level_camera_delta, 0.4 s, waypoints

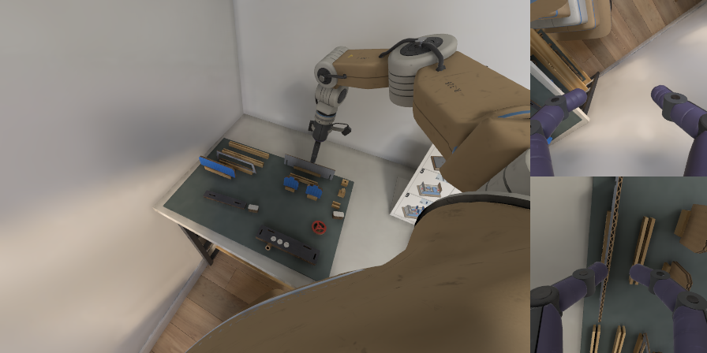R 176 541 522, -3 100 -7, -31 -8 -95, 20, tips 0 -18 146, 0 18 147. L -339 147 -91, -1 100 0, -87 -1 -49, 60, tips 0 39 146, 0 -38 146. Base. Head -31 52. Camera 650, 0 78 62, 100 0 0

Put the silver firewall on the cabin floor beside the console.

R496522512501514499501t500500500i500500500 L500500500500500500501t500500500i500500500
